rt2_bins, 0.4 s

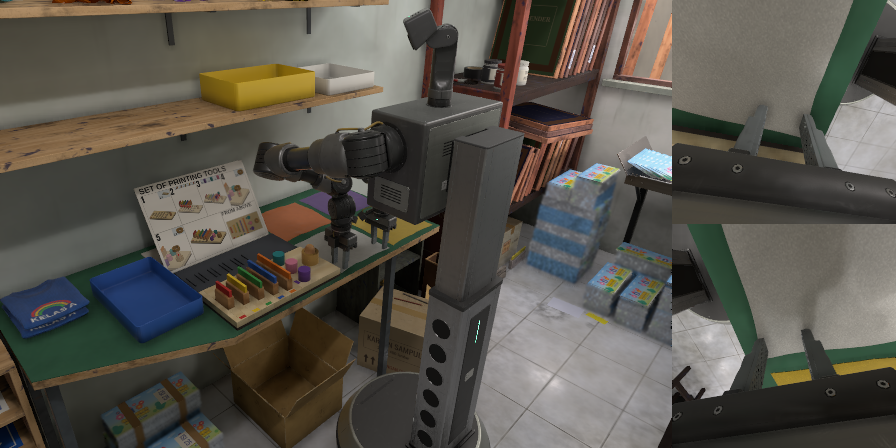R 316 -111 17, 0 0 -100, 100 2 0, 40. L 316 90 16, 0 1 -100, -100 -2 0, 39. Base. Camera -699 1100 895, 64 -62 -46, -69 -72 2

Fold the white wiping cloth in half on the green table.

0 129 128 126 128 128 128 161 128 128 127 128 128 128 164 128 128 128
